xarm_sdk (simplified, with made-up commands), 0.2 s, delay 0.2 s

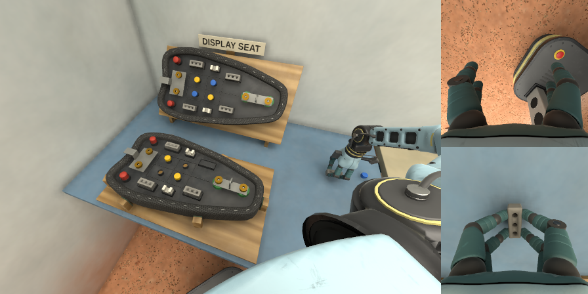R 238 -645 814, 0 0 -100, -72 69 0, 15, tips 18 -15 129, 19 16 130, -19 16 130, -19 -15 130. L 63 318 485, 0 0 -100, 48 -88 0, 112, tips 19 66 131, 19 -66 131, -19 -66 131, -19 66 131. Base. Head -29 50. Camera 118 -39 1450, 56 -31 -77, -48 -88 0
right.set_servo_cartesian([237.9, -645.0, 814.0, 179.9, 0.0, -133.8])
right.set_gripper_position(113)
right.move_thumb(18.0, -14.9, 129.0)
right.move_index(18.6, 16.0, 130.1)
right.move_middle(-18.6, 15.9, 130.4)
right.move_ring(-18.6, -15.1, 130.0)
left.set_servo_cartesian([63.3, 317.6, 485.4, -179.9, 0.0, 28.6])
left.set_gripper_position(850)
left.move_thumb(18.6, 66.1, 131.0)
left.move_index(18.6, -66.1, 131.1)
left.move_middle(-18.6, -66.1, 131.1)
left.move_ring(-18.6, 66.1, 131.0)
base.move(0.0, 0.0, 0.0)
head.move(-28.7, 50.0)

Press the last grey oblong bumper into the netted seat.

right.set_servo_cartesian([272.2, -583.6, 882.7, 179.9, 0.0, -134.3])
right.set_gripper_position(1)
right.move_thumb(18.2, 18.8, 106.8)
right.move_index(18.6, -32.2, 87.2)
right.move_middle(-18.6, -32.1, 86.4)
right.move_ring(-18.6, 32.5, 87.4)
left.set_servo_cartesian([63.1, 317.6, 485.4, -180.0, 0.1, 28.6])
base.move(0.0, 0.3, 0.0)
